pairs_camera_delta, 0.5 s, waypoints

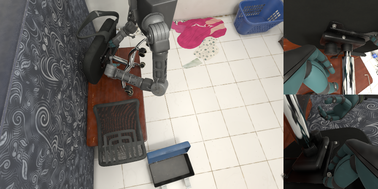R -260 -420 1372, -76 4 65, -34 83 -45, 10, tips 15 29 124, 15 65 125, 6 43 74, -10 41 66. L -201 -239 1331, 52 -33 79, 83 -3 -56, 22, tips 15 -29 124, 21 -66 126, 4 -66 125, -12 -66 122. Base. Camera 1839, 1 -34 -94

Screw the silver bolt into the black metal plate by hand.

R: position x=-4 y=+2 z=+1 rotation rx=+46.8 ry=+18.1 rz=-1.6 grip=-1 thumb thumb_x=+0 thumb_y=-1 thumb_z=+0 index index_x=+0 index_y=+0 index_z=+0 middle middle_x=+0 middle_y=+0 middle_z=+0 ring ring_x=+0 ring_y=+0 ring_z=+0 | L: position x=+0 y=+0 z=+0 thumb thumb_x=+0 thumb_y=+0 thumb_z=+0 index index_x=+0 index_y=+0 index_z=+0 middle middle_x=+0 middle_y=+0 middle_z=-1 ring ring_x=+0 ring_y=+1 ring_z=+0 | base forward=+0 left=+0 turn_left=+0.0
